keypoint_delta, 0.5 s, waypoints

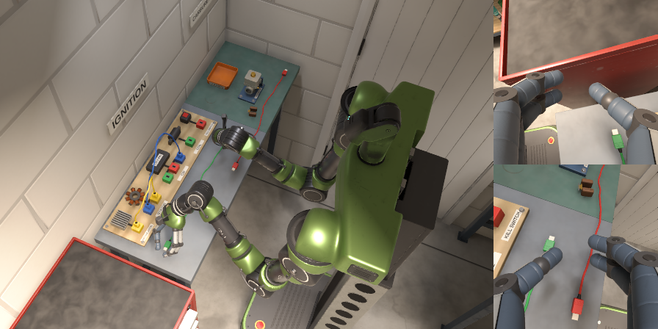R 30 1492 1125, 26 69 68, 96 -27 -9, 28, tips 0 -23 145, 12 22 147, -12 23 147. L -186 1449 607, -27 69 -67, -77 26 59, 28, tips 0 23 146, 12 -22 146, -12 -22 147. Base. Camera 1631, 5 84 55, 100 -6 0

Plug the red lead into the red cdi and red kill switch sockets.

R500500500496502501504499500t500500500i500500500m500500500 L500500500496502503503499498t500500500i500500500m500501500 B488372502
